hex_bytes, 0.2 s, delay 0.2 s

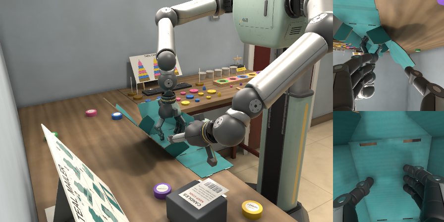R -8 545 1103, 1 100 0, 87 -1 49, 60, tips 0 -40 145, 23 38 147, 0 38 147, -23 38 147. L 33 405 813, -44 42 79, -88 0 -48, 65, tips 0 43 145, 23 -41 146, 0 -41 146, -23 -41 147. Base. Camera 566, -2 37 93, 100 5 0

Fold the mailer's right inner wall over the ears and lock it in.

8037FA8048008008008BE8008008008008008008008008008008008008348D68B68007FA7F879D800800800800800800800800800800800800800800800
